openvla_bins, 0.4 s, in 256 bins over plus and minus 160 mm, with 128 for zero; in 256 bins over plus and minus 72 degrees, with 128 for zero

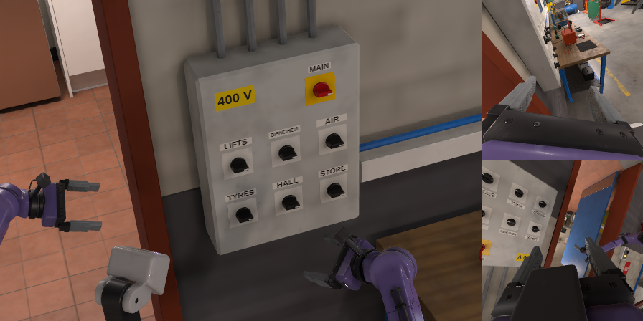R 169 206 1694, -58 -2 82, -48 81 -32, 82. L -347 109 1907, 94 5 35, 14 85 -50, 94. Camera 2499, -8 -82 -57

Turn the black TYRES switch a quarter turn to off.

124 122 199 148 139 115 198 128 128 128 128 128 128 255
